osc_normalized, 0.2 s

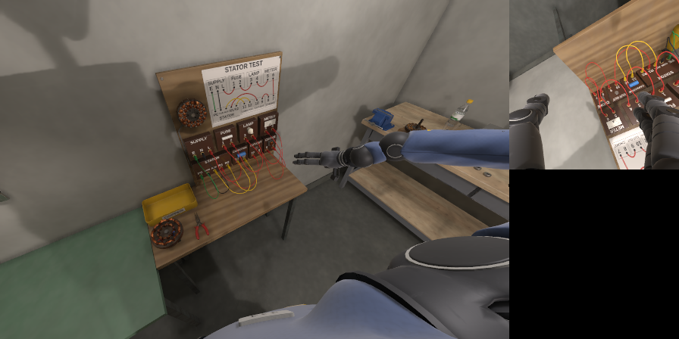R 637 -505 328, 70 12 -70, 21 91 36, 152, tips 0 -90 177, 15 86 179, -15 83 179. Base. Head -20 45. Camera 129 -38 931, 66 -23 -71, -34 -94 -1

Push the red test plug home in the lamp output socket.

[-0.101, -0.018, 0.039, 0.000, 0.000, 0.000, -1.00, 0.000, -0.011, -0.003, 0.000, 0.024, -0.003, 0.000, 0.024, -0.002, 0.000, 0.000, 0.000, 0.000, 0.000]
